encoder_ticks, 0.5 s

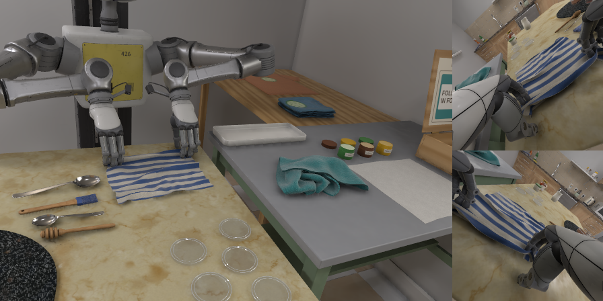R joints 70 53 -66 139 48 -98 95, 547 -101 776, 0 0 -100, 100 0 0, 50, tips 13 19 134, 24 86 134, 7 85 134, -11 80 131. L joints 87 58 -86 139 50 -84 105, 548 101 775, 0 0 -100, -100 0 0, 51, tips 14 -19 134, 24 -88 134, 7 -86 134, -11 -81 131. Torso joints 463. Base. Camera 1417 -285 1245, -76 48 -44, 48 87 13
2843,2646,1299,3627,2594,935,3133,50,13,19,134,24,86,134,7,85,134,-11,80,131,3036,2710,1071,3632,2620,1091,3243,51,14,-19,134,24,-88,134,7,-86,134,-11,-81,131,463,0,0,2048

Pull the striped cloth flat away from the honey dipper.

2841,2648,1299,3644,2596,924,3144,49,14,19,134,25,83,135,7,85,136,-12,83,131,3034,2712,1071,3649,2618,1081,3253,49,14,-19,134,25,-83,135,7,-85,135,-11,-84,131,462,0,0,2048
